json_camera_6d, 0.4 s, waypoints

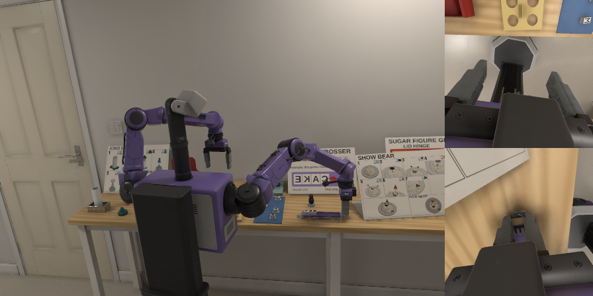R 569 290 1644, 9 95 28, -21 30 -93, 21. L -17 80 1630, 10 95 29, 92 2 -38, 94. Base. Camera 837, -9 -95 -29
{"right": {"position": [0.569, 0.290, 1.644], "rotation": [0.972, -0.026, -0.233, -0.215, 0.297, -0.931], "gripper": 0.021}, "left": {"position": [-0.017, 0.080, 1.630], "rotation": [0.373, -0.301, 0.877, 0.923, 0.024, -0.385], "gripper": 0.094}, "base": [0.000, 0.000, 0.000]}

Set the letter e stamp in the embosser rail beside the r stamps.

{"right": {"position": [0.510, 0.294, 1.659], "rotation": [0.973, -0.026, -0.231, -0.214, 0.297, -0.931], "gripper": 0.000}, "left": {"position": [-0.018, 0.080, 1.630], "rotation": [0.373, -0.301, 0.877, 0.923, 0.023, -0.385], "gripper": 0.094}, "base": [0.000, 0.000, 0.000]}
